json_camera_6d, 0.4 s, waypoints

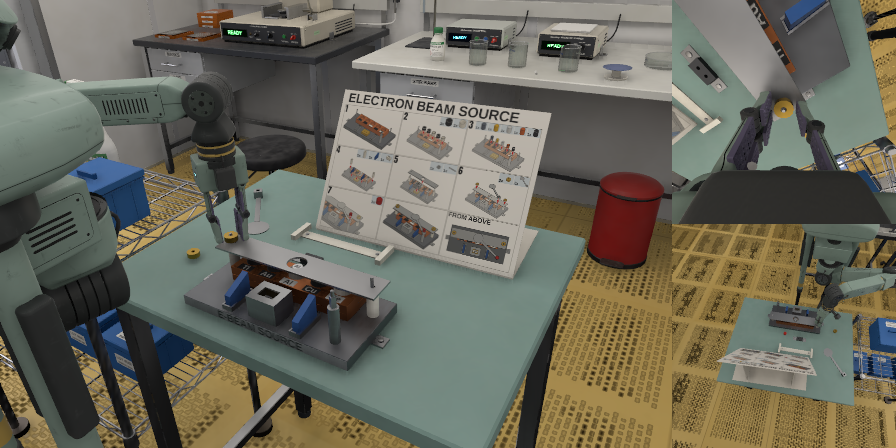R -193 10 1019, 5 87 49, -91 24 -34, 31. Base. Camera 595, -5 -87 -49
{"arm": {"position": [-0.193, 0.010, 1.019], "rotation": [0.417, 0.424, -0.804, -0.907, 0.245, -0.342], "gripper": 0.031}, "base": [0.000, 0.000, 0.000]}

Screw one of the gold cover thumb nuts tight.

{"arm": {"position": [-0.193, 0.010, 1.019], "rotation": [0.412, 0.425, -0.806, -0.910, 0.242, -0.337], "gripper": 0.013}, "base": [0.000, 0.000, 0.000]}
